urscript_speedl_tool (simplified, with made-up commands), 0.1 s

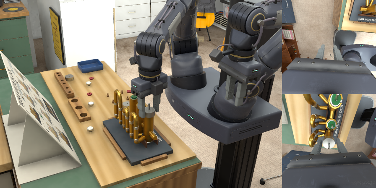R 30 573 931, 0 100 0, 77 0 63, 49. L 259 459 814, 0 100 0, -44 0 90, 29. Base. Camera 1583, 0 48 88, 100 -1 0

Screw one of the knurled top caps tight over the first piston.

right: speedl(in_tool([-0.001, -0.001, -0.009, 0.00, 0.00, -1.50]), a=5)
right: rq_move(130)
left: speedl(in_tool([0.000, 0.000, 0.000, 0.00, 0.00, 0.00]), a=5)
left: rq_move(188)
set_base([0.000, 0.000, 0.00])
